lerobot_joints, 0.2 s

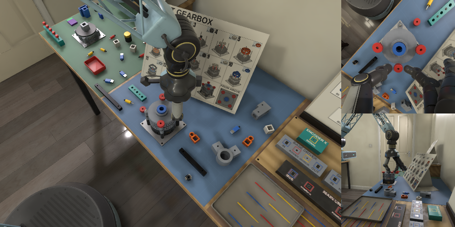R joints 15 41 -16 101 15 40 -72, 663 -302 124, 0 0 -100, 84 54 -1, 29, tips 0 -28 176, 30 117 163, 0 25 178, -30 119 162. Torso joints 536. Camera 333 -525 746, 41 31 -86, 58 -81 -2
{"j1.pos": 14.9, "j2.pos": 40.5, "j3.pos": -15.6, "j4.pos": 101.5, "j5.pos": 15.3, "j6.pos": 40.2, "j7.pos": -71.6, "grip.pos": 19, "thumb_x.pos": 0.0, "thumb_y.pos": -27.5, "thumb_z.pos": 175.8, "index_x.pos": 30.3, "index_y.pos": 116.6, "index_z.pos": 163.3, "middle_x.pos": 0.0, "middle_y.pos": 25.1, "middle_z.pos": 177.8, "ring_x.pos": -30.3, "ring_y.pos": 118.5, "ring_z.pos": 162.4, "t1.pos": 535.8}

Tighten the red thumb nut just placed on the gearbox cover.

{"j1.pos": 15.3, "j2.pos": 38.9, "j3.pos": -15.4, "j4.pos": 104.7, "j5.pos": 15.1, "j6.pos": 38.6, "j7.pos": -72.3, "grip.pos": 20, "thumb_x.pos": 0.0, "thumb_y.pos": -27.3, "thumb_z.pos": 175.7, "index_x.pos": 30.3, "index_y.pos": 123.3, "index_z.pos": 158.1, "middle_x.pos": 0.0, "middle_y.pos": 25.3, "middle_z.pos": 177.8, "ring_x.pos": -30.3, "ring_y.pos": 123.4, "ring_z.pos": 157.8, "t1.pos": 535.7}
